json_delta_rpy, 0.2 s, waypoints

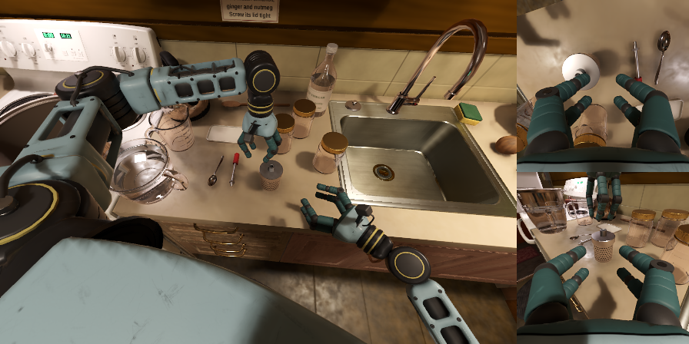R 383 9 107, 34 92 -18, 94 -35 0, 44, tips 18 -30 131, 19 30 131, -19 29 131, -19 -30 131. L 445 195 128, -10 -4 -99, -13 99 -3, 34, tips 19 25 131, 19 -25 131, -19 -25 131, -19 25 131. Base. Head 27 56. Camera 116 32 577, 49 25 -83, 45 -89 0

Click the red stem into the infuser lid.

{"right": {"position": {"x": 0.2, "y": 0.1, "z": -0.1}, "thumb": {"thumb_x": 0.0, "thumb_y": 0.2, "thumb_z": 0.5}, "index": {"index_x": 0.0, "index_y": 0.3, "index_z": 0.4}, "middle": {"middle_x": 0.0, "middle_y": 0.9, "middle_z": 0.4}, "ring": {"ring_x": 0.0, "ring_y": -0.4, "ring_z": 0.1}}, "left": {"position": {"x": 1.7, "y": 9.6, "z": -3.5}, "rotation": {"roll": 2.1, "pitch": 1.7, "yaw": 20.0}, "thumb": {"thumb_x": 0.0, "thumb_y": 0.0, "thumb_z": 0.5}, "index": {"index_x": 0.0, "index_y": 0.4, "index_z": 0.4}, "middle": {"middle_x": 0.0, "middle_y": -0.4, "middle_z": 0.4}, "ring": {"ring_x": 0.0, "ring_y": 0.3, "ring_z": 0.4}}, "base": {"forward": 0.0, "left": -0.1, "turn_left": 0.0}}
